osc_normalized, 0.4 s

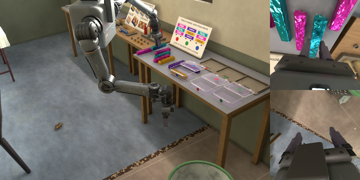R 474 -210 752, 0 0 -100, 0 -100 0, 94. L 277 697 869, 12 13 -98, -71 70 0, 31. Base. Camera 655 -1558 1857, -23 81 -54, 97 23 -6

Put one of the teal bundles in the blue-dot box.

[-0.003, -0.002, -0.002, 0.000, 0.000, 0.000, -1.00, 0.153, -0.244, 0.214, 0.080, -0.004, -0.261, 0.41, 0.000, 0.000, 0.000]
